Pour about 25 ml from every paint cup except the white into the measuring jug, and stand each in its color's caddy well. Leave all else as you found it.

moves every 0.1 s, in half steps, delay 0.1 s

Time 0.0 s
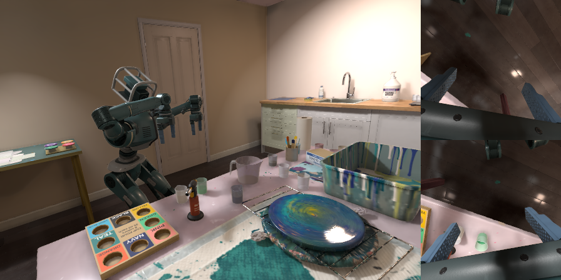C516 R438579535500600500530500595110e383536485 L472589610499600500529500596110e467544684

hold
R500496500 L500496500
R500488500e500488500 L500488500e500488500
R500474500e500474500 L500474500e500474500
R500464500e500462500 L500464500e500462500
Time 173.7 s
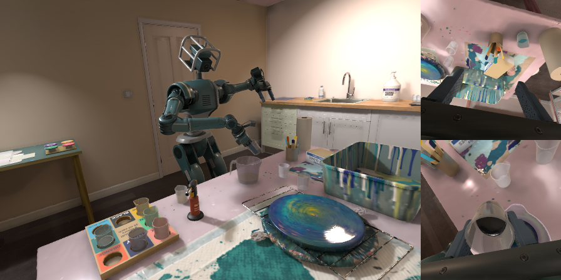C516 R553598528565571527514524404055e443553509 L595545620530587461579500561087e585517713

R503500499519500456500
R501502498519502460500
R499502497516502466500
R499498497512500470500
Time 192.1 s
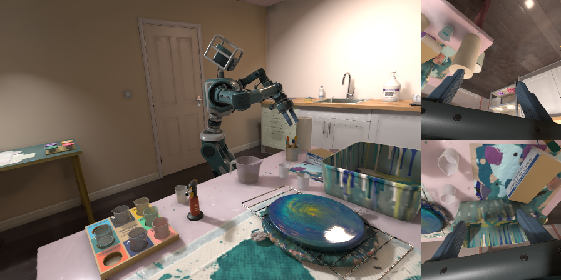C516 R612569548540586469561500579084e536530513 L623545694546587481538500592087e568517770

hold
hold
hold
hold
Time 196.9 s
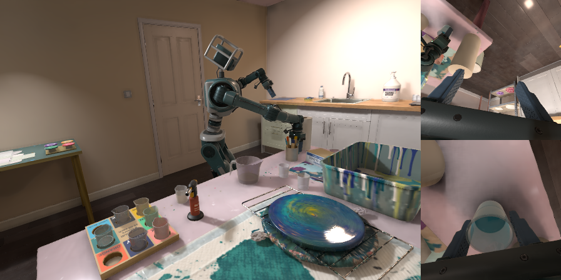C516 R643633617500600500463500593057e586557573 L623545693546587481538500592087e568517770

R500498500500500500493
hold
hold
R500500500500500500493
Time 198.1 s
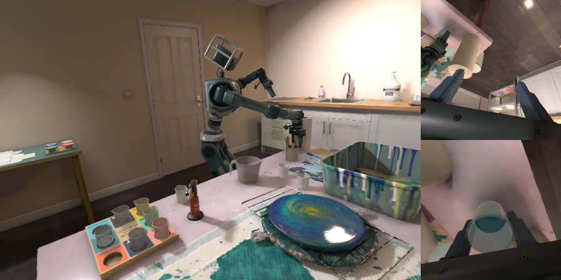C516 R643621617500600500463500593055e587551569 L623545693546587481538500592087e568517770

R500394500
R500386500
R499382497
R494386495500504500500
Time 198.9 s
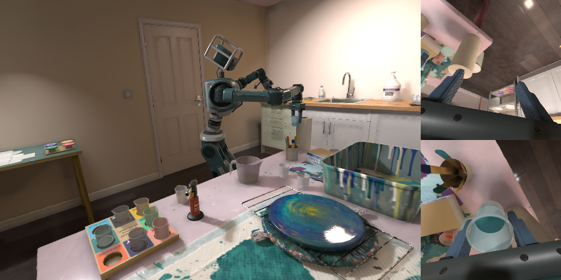C516 R636579612501600500478500597055e586532556 L623545693546587481538500592087e568517770

R425484434499554502500
R416496425500558500500
R413502422502562501500
R413502422501562503500
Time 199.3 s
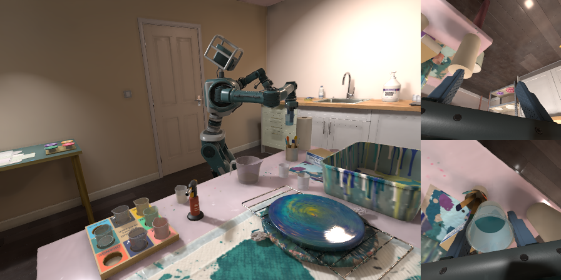C516 R619577596501600500520500598055e574533537 L623545693546587481538500592087e568517770

R412502423501562503500
R412502423499564502500
R411502421499564502500
R413502422499562502500
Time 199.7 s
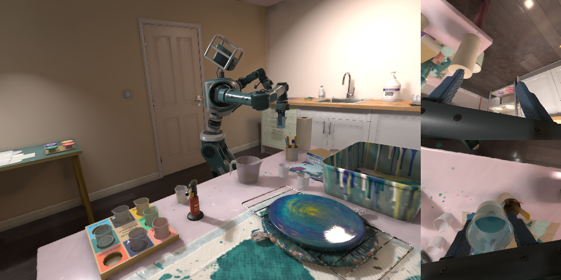C516 R600577580501600500562500579055e555533521 L623545693546587481538500592087e568517770

R413502422501562503500
R413502422501562503500
R412500423500564500500
R412500423500562500500
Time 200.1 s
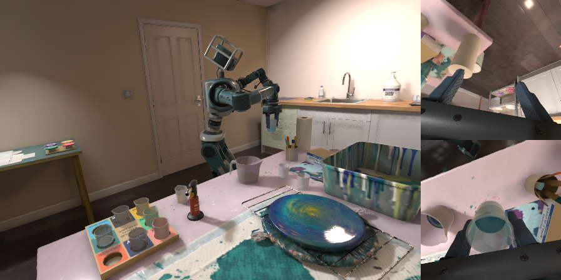C516 R581577563501600500591499542055e528530511 L623545693546587481538500592087e568517770

R412500423499562502500
R415500422499562502500
R415500422499562502500
R414502424500560500500
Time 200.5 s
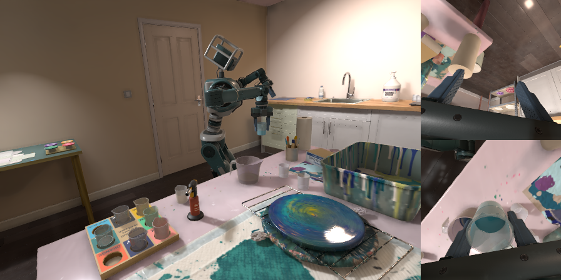C516 R563577547500600500600500497055e496523513 L623545693546587481538500592087e568517770

R420510429500556500500e377474550
R430522436499550502500e405484548
R446540450499540502500
R462556464500528500500
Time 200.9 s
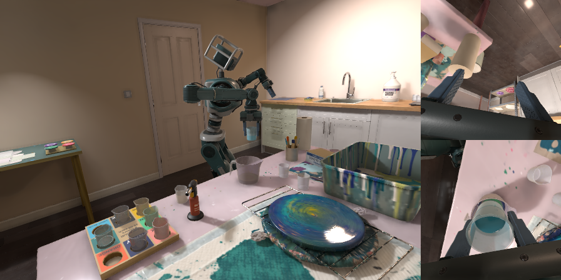C516 R548582533500600500592500461055e474518523 L623545693546587481538500592087e568517770

R479564479500516500500
R491562491
R496546498500502500500
R500530500
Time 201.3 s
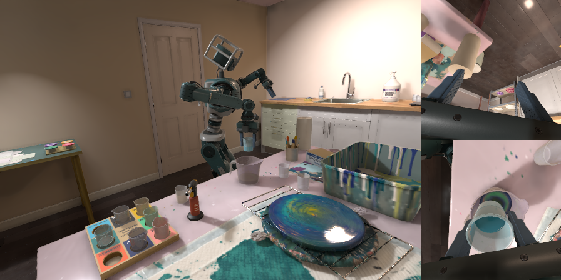C516 R544595531500600500589500454055e474516524 L623545693546587481538500592087e568517770

R500514500
hold
hold
R502498501505500498500
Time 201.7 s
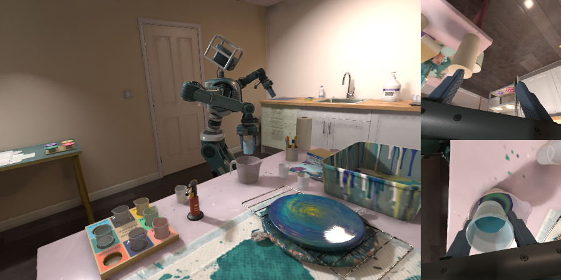C516 R544597531500600500589500454055e474516523 L623545693546587481538500592087e568517770

R505498503512500493500
R508496506525500485500e477508516
R511494510535500481500e472514518
R510496511542500480500e475518515
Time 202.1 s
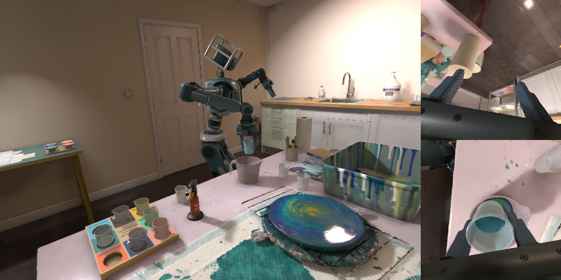C516 R546596532509598517589500454055e470518526 L623545693546587481538500592087e568517770

R511496510543500478500e479520512
R510496507544500477500e485526508
R508498506544500477500e491530505
R505500504544500477500e495534502
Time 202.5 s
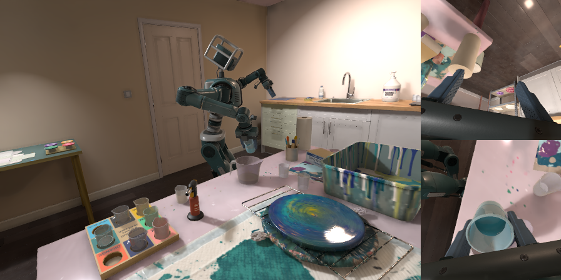C516 R548596534525584548589500454055e467523528 L623545693546587481538500592087e568517770

R503500504544500477500
R501500503543500478500
R501502503541500479500
R500502500535500481500
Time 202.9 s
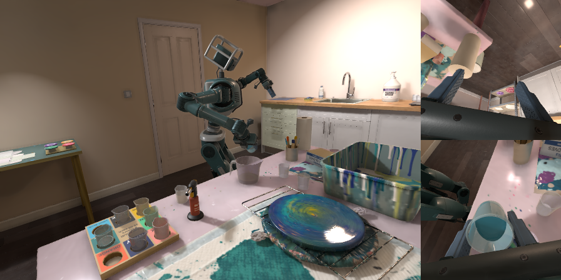C516 R548596534537560571589500454055e468530527 L623545693546587481538500592087e568517770

R499502497532500484500
R499502497528500487500e518530491
R499502497523500489500
R499502497515500492500
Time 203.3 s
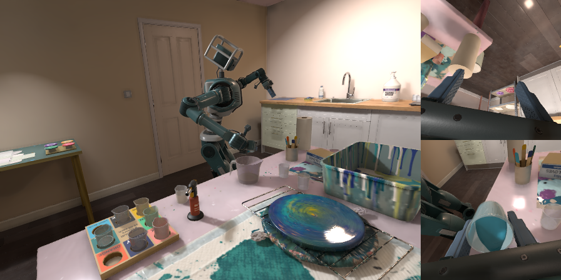C516 R548597534543539582589500454055e472536525 L623545693546587481538500592087e568517770

R500502500509500495500
R500500500505500498500
hold
hold
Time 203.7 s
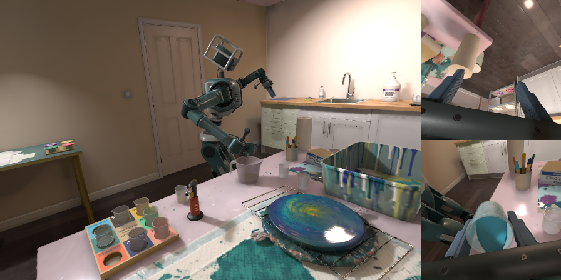C516 R548597533544534583589500453055e473538524 L623545693546587481538500592087e568517770

hold
hold
hold
hold
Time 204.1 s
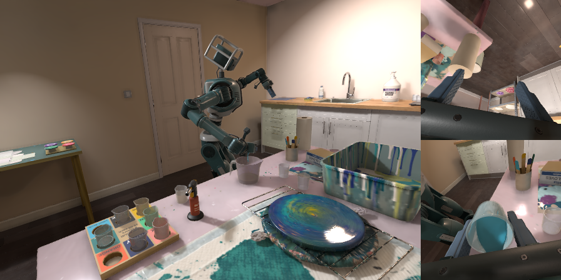C516 R548597533544534583589500453055e473538524 L623545693546587481538500592087e568517770

hold
R497502501506498496500
R498502499512498493500
R499502497518500491500
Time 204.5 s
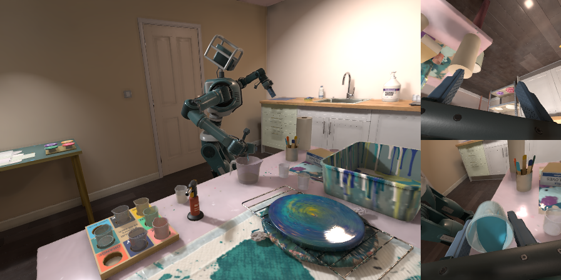C516 R548597534544529585589500454055e474539524 L623545693546587481538500592087e568517770

R498500495520500490500
R498496495518500491500
R499492497514500493500
R498494499509500495500
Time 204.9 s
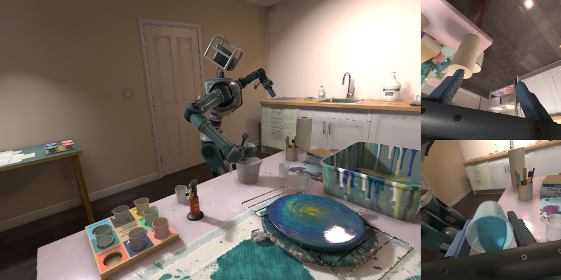C516 R547597533545515588589500454055e477542523 L623545693546587481538500592087e568517770

hold
R500500500
hold
hold
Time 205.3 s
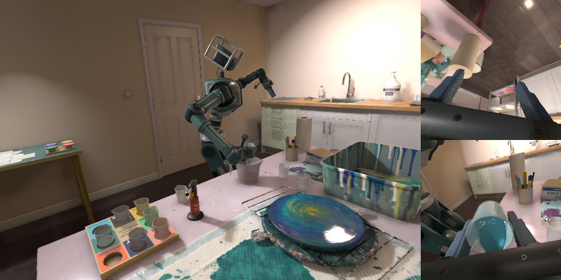C516 R547596533546513588589500454055e478543523 L623545693546587481538500592087e568517770

hold
R501504503491500505500
R503508504482500509500
R503504508470500517500
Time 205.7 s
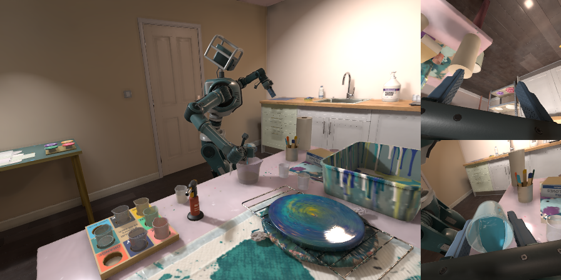C516 R548597533545521587589500454055e476541523 L623545693546587481538500592087e568517770

R505498509459500522500
R504494506451500525500e466454517
R503494504448500526500
R500496500448500526500
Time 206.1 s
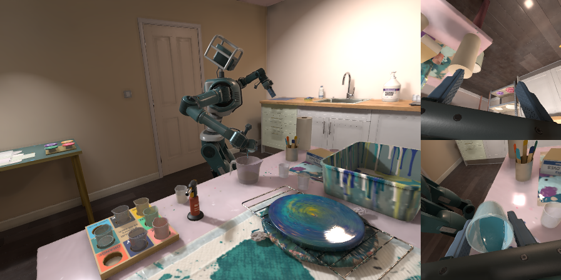C516 R548597534538557573589501454055e470531526 L623545693546587481538500592087e568517770

R498498499448500526500
R499498497448500526500e496456505
R498498495448500526500
R495502491448500526500
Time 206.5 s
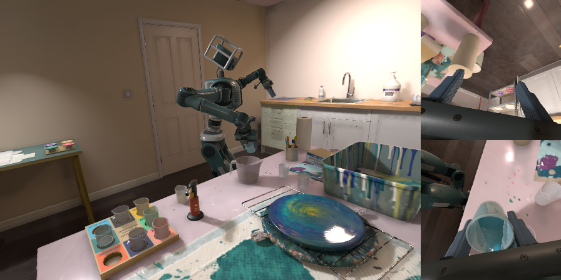C516 R548596534523586545589500454055e468520527 L623545693546587481538500592087e568517770

R493504488447500528500e519468489
R491506487450500527500
R493506486454500523500
R494504489466500517500
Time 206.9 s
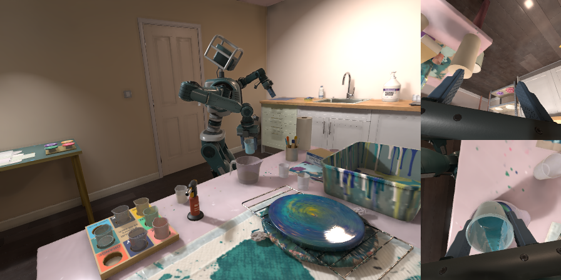C516 R546597531505599510589500454055e474515524 L623545693546587481538500592087e568517770

R497502492480502510500
R498502495491502505500
hold
hold
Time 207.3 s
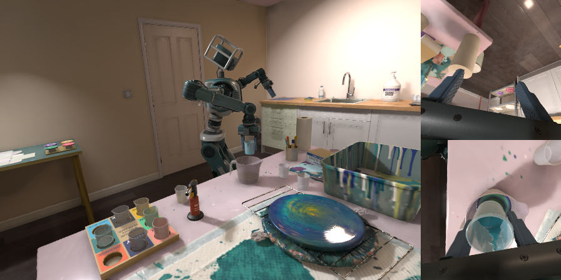C516 R546597530500600500588500453055e477515522 L623545693546587481538500592087e568517770

hold
hold
hold
hold
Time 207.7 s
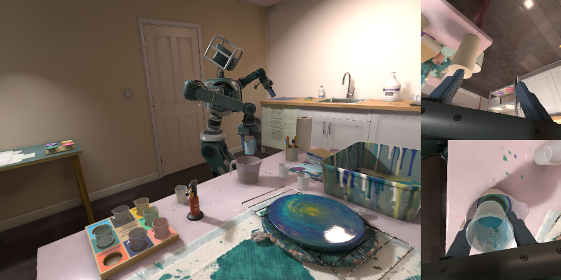C516 R546597530500600500589500453055e477515522 L623545693546587481538500592087e568517770

hold
hold
R507498503
R519498507
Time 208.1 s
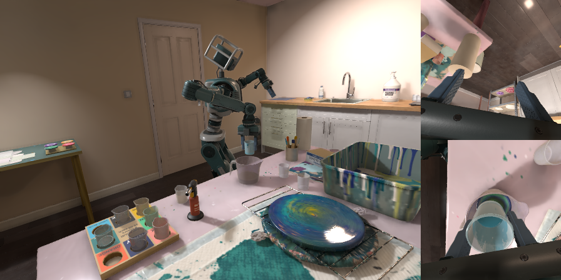C516 R546597530500600500588500453055e477515522 L623545693546587481538500592087e568517770

R536500513
R551500518
R569500522
R582500528
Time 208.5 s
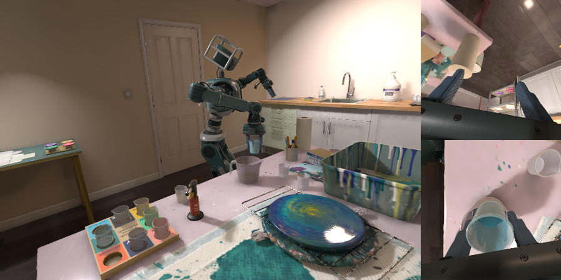C516 R557597533500600500588500453055e488519516 L623545693546587481538500592087e568517770

R578500528
R565500522498498499500
R546500515
R529500509
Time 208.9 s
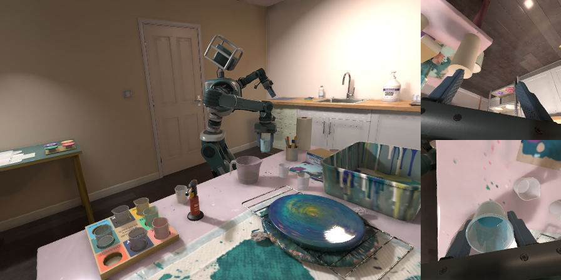C516 R571597538500600500589500454055e504525511 L623545693546587481538500592087e568517770

R513500506
hold
hold
hold
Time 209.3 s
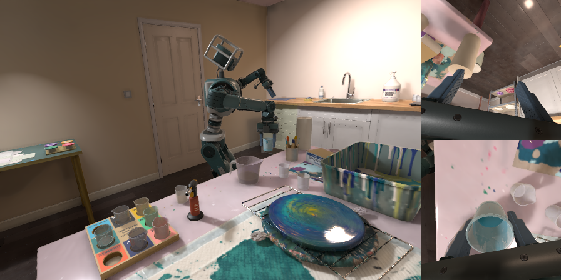C516 R573597539500600500589500454055e506526511 L623545693546587481538500592087e568517770

hold
hold
hold
hold
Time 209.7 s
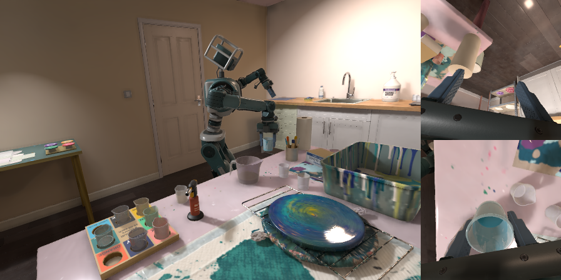C516 R573597539500600500589500454055e505526511 L623545693546587481538500592087e568517770

R501500498e498508499
hold
hold
R500498500
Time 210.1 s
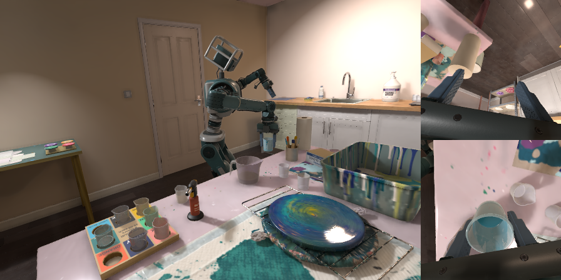C516 R573597539500600500589500454055e505527511 L623545693546587481538500592087e568518770

hold
hold
hold
hold
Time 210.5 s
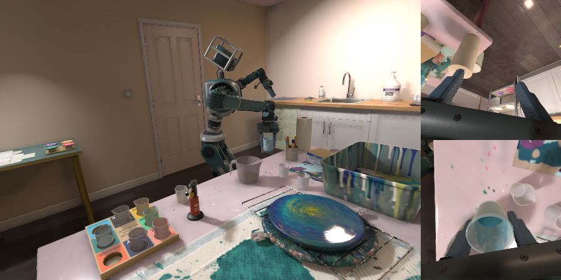C516 R573597539500600500589500454055e505527511 L623545693546587481538500592087e568518770

R498498499
hold
Re495532502 Le501500498
hold
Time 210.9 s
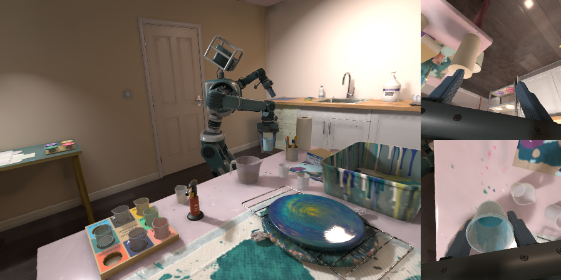C516 R573597538500600500589500454055e505527511 L623545693546587481538500592087e568518770

R502500501500500500500e495538502 Le502500501
Re498534504
Re498532504
hold
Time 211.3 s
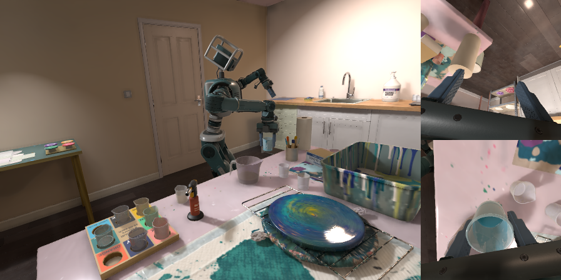C516 R573597538500600500589500454055e504532512 L623545693546587481538500592087e568518770

hold
hold
hold
hold
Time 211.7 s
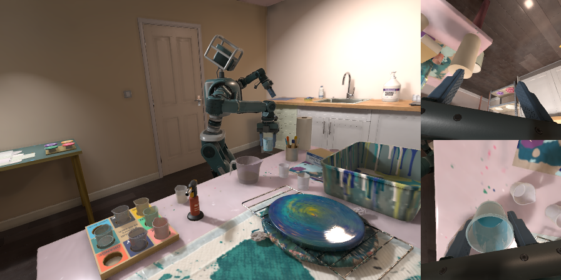C516 R573597539500600500589500454055e504533512 L623545693546587481538500592087e568518770

R504494502
R509486504
R519474511
R526460519
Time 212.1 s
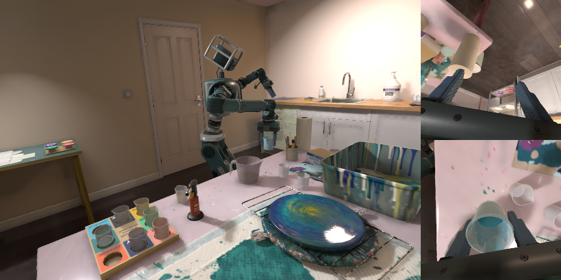C516 R575594540500600500589500454055e506531511 L623545693546587481538500592087e568518770

R536446526
R545434532e559452497
R547430536e564456501
R546432535
